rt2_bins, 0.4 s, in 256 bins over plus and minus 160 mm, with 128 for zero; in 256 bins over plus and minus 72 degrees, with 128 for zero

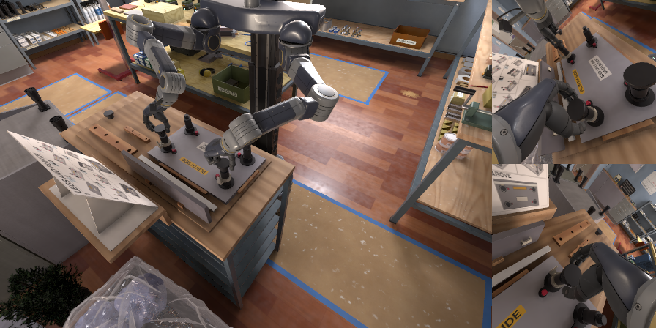R 525 -174 1000, 0 0 -100, 20 -98 0, 51, tips 14 12 124, 24 77 126, 7 79 126, -10 43 56, -22 42 51. L 571 159 1000, -1 1 -100, 7 100 1, 52, tips 14 -11 124, 24 -79 126, 6 -77 126, -10 -42 56, -22 -42 51. Base. Camera 1001 509 1605, -57 -34 -75, -48 88 -4

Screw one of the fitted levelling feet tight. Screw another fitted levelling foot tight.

0 128 129 128 128 128 206 110 129 129 128 128 129 128 128 128 128 128 125 133 129 126 134 128 129 128 128 128 201 111 129 126 128 128 128 127 128 127 128 128 129 132 129 130 132 128 128 128
